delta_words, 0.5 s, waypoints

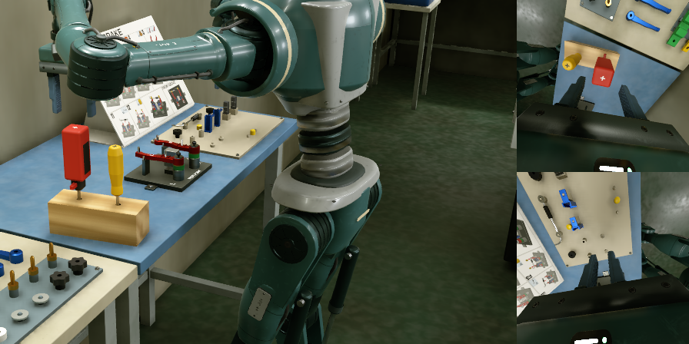R -70 576 1951, 0 100 0, 93 0 -36, 19. L -340 476 1414, 1 100 0, -97 1 23, 62. Base. Camera 734, 2 39 92, 100 -4 0

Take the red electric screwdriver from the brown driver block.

R right 19 down 6 away 69 tipaway 0 L right 0 B500500500
